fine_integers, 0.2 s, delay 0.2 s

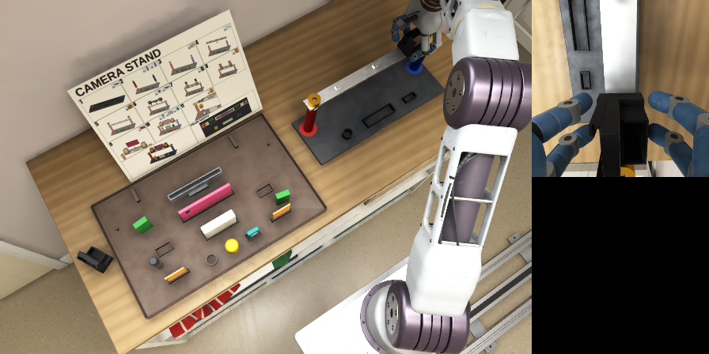R 805 -421 178, 0 0 -100, 100 0 0, 53, tips 18 -34 147, 18 35 146, -18 35 146, -18 -35 147. Camera 418 272 1097, 29 -19 -94, -54 -84 0
80464,-42058,17812,-22246,-22181,-64,5332,1815,-3440,14689,1842,3492,14616,-1842,3472,14620,-1842,-3480,14688

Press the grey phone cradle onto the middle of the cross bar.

80454,-42051,22958,-22250,-22186,-65,5369,1816,-3434,14696,1842,3540,14613,-1842,3519,14617,-1842,-3465,14696
